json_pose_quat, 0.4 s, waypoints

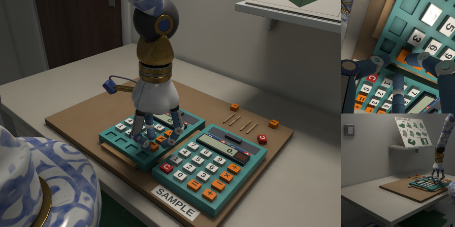R 371 -15 874, 0 0 -100, 100 -4 0, 27, tips 0 -21 146, 19 11 147, -18 11 146. Base. Camera 17 -328 1252, 66 51 -55, 64 -77 5
{"arm": {"position": [0.371, -0.015, 0.874], "rotation": [0.002, 0.720, 0.694, 0.000], "gripper": 0.027, "thumb": [0.000, -0.021, 0.146], "index": [0.019, 0.011, 0.147], "middle": [-0.018, 0.011, 0.146]}, "base": [0.000, 0.000, 0.000]}

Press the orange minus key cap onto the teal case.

{"arm": {"position": [0.365, -0.023, 0.858], "rotation": [-0.002, 0.720, 0.694, -0.002], "gripper": 0.029, "thumb": [0.000, -0.022, 0.146]}}
